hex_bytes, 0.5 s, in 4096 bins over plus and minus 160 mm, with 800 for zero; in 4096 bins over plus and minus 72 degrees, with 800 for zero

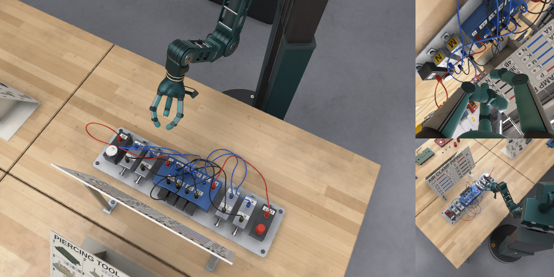R -120 1049 570, -23 52 -82, 8 -83 -55, 29, tips 0 29 107, 17 10 152, -17 10 153. Base. Camera 1233, 2 90 44, 100 -2 0

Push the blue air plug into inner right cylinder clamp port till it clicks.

D5E6D958C69386E4F6CC7800800800800800800800800800800800800
